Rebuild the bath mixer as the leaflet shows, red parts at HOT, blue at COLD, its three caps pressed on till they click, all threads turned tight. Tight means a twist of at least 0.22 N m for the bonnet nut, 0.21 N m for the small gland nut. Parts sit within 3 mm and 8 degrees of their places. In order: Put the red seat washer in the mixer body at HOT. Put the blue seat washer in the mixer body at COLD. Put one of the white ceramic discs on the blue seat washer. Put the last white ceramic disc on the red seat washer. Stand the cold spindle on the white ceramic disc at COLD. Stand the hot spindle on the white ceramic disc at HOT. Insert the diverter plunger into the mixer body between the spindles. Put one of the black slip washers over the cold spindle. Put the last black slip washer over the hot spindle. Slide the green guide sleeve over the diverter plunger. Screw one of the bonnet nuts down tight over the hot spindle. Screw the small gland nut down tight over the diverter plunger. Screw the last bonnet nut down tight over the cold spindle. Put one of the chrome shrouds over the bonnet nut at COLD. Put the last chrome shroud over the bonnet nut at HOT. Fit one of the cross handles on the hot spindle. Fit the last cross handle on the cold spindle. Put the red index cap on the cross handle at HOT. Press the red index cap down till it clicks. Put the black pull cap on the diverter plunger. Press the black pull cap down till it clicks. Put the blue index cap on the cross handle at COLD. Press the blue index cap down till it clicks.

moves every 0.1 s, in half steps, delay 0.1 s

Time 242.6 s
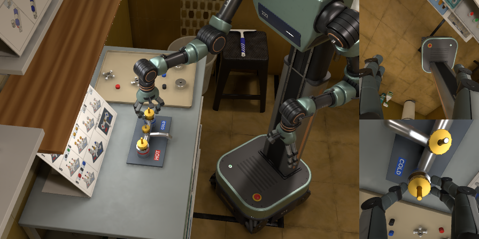C549 R468827539500600500413500450041t500470645i512529646m488528647e531771587 L597837498500600502452498588126t500575645i512426647m488426647e667782535

R502498502500384500500
R502498502500386500500
R502498502500386500500
R502498500500384500500
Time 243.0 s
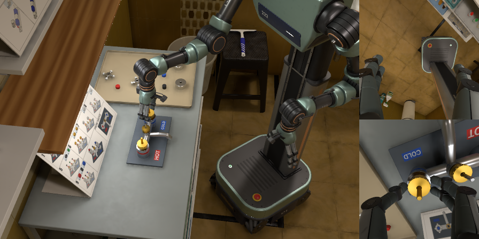C549 R468827539500600500482500402041t500470645i512529646m488528647e531771587 L597837498500600502452498588126t500575645i512426647m488426647e667782535

R502498500500384500500
R502498500500384502500
R502498500500382502500
R502498500500382500500
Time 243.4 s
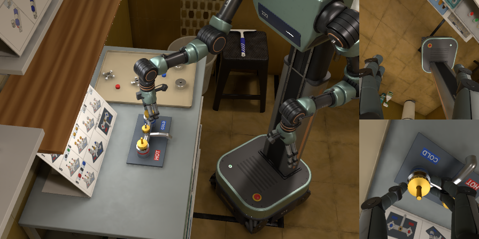C549 R468827539499600500564500423041t500470645i512529646m488528647e532771587 L597837498500600502452498588126t500575645i512426647m488426647e667782535

R502498500502386500500
R502498502502392500500
R502498500500432500500
hold
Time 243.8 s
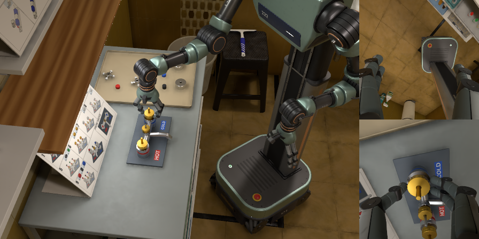C549 R468827539500600500599500483041t500470645i512529646m488528647e531771587 L597837498500600502452498588126t500575645i512426647m488426647e667782535

hold
R502498502500500500500
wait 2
Rt500504500i500496500m500496500
R502500500500502500500t500505500i500495500m500495500
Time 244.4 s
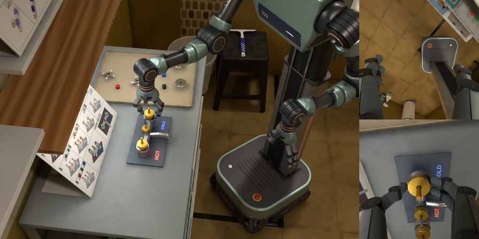C549 R468827539500600500599500485041t500470645i512528646m488528647e531771587 L597837498500600502452498588126t500575645i512426647m488426647e667782535

Rm500495500
R504498500500504500500t500499500i500495500m500495500
R504498500500510500500t500504499i500497499m500497499
R502498500500522500500t500513496i500492497m500492497
